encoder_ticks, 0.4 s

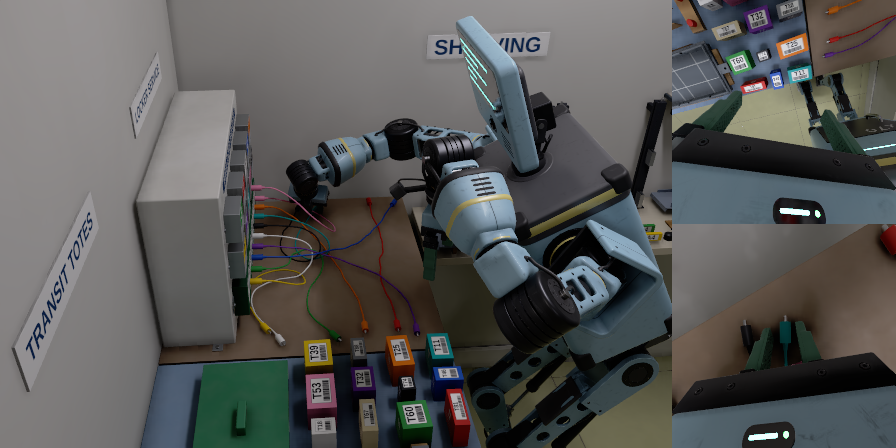R joints 109 49 -92 71 60 -101 129, 561 -514 16, -17 -54 -82, -96 30 0, 32. L joints 149 49 -76 117 127 -111 49, 356 214 334, 0 -1 -100, -48 -88 0, 110. Torso joints 378. Base. Camera 626 1227 1056, -6 -84 -53, -100 8 -1
3292,2610,1002,2852,2734,898,3515,32,3745,2605,1182,3382,3489,787,2609,110,378,0,0,2048

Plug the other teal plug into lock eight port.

3289,2608,1002,2849,2733,901,3515,0,3744,2604,1182,3381,3488,787,2609,110,378,0,0,2048
